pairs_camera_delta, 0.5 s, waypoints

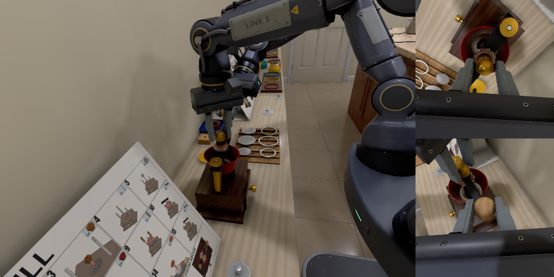R 51 -70 649, -41 89 -19, -78 -24 57, 29. L 30 -11 577, 10 86 50, -95 23 -21, 33. Base. Camera 1285, -9 -86 -50

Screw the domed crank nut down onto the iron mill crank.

R: position x=+0 y=+0 z=+0 grip=-12 | L: position x=+0 y=+3 z=+2 rotation rx=+0.0 ry=+0.2 rz=+0.1 grip=-18 | base forward=+0 left=+0 turn_left=+0.0
